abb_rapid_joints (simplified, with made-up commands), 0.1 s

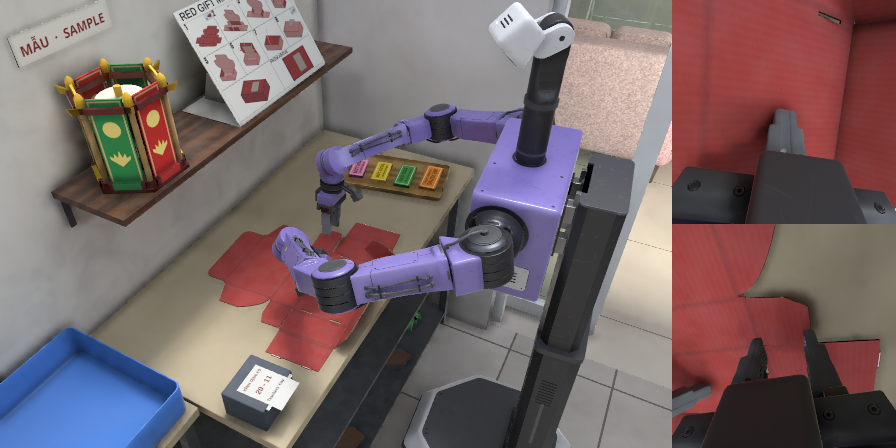R joints 73 26 94 75 -71 -91 77, 568 -81 859, 1 14 -99, -2 -99 -14, 40. L joints 79 32 74 77 -36 -81 -34, 473 93 819, -37 -39 -84, -93 8 37, 0. Torso joints 775. Base. Camera -44 1104 1947, 35 -69 -63, -91 -42 -3
T_ROB_R: MoveAbsJ [73.3,26.0,93.7,75.4,-71.3,-90.9,77.0], v10, fine, tool0;
T_ROB_R: g_MoveTo 40.0;
T_ROB_L: MoveAbsJ [78.8,32.5,73.5,77.3,-36.2,-80.6,-34.1], v10, fine, tool0;
T_ROB_L: g_MoveTo 0.0;
Set_torso [775.2];
Set_base [0.0,0.0,0.0];

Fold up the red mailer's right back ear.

T_ROB_R: MoveAbsJ [67.1,32.0,98.3,76.5,-71.7,-82.0,65.9], v300, fine, tool0;
T_ROB_L: MoveAbsJ [78.1,32.3,73.4,76.9,-36.4,-80.3,-34.7], v40, fine, tool0;
